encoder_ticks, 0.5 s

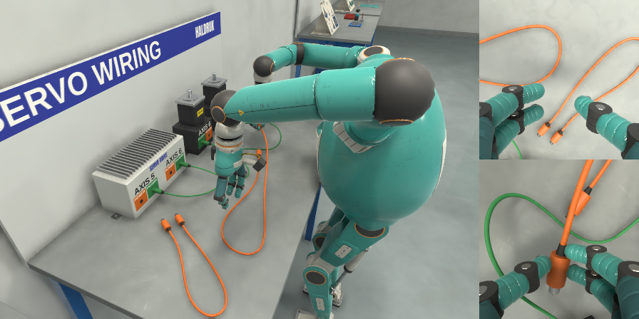R joints 86 42 -65 112 85 -97 29, 389 -54 110, 4 -2 -100, 53 85 1, 12, tips 0 -15 145, 12 13 146, -12 14 147. L joints 44 132 -45 123 122 -68 -79, 273 467 196, 2 -1 -100, 1 100 -1, 28, tips 0 23 146, 12 -22 147, -12 -22 147. Torso joints 480. Base. Camera 20 980 699, 33 -75 -57, -92 -40 0
3025,2523,1312,3322,3017,950,2377,12,0,-15,145,12,13,146,-12,14,147,2552,3555,1531,3445,3431,1273,1144,28,0,23,146,12,-22,147,-12,-22,147,480,0,0,2048

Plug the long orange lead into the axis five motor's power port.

2966,2686,1339,3256,3034,987,1798,0,0,5,134,12,-1,139,-12,-3,140,2551,3554,1532,3444,3431,1271,1145,28,0,23,146,12,-22,147,-12,-22,147,480,0,0,2048
